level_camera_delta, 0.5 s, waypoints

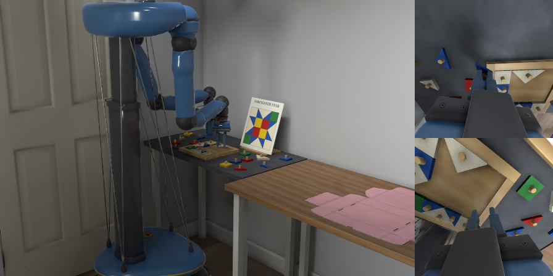R 74 747 2646, 0 100 0, 99 0 -13, 26. L 11 738 2877, 0 100 0, 45 0 -90, 11. Base. Camera 810, 0 26 97, 100 0 0

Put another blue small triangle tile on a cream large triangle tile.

R574500504499497500500 L461501413500565500489 B500500500
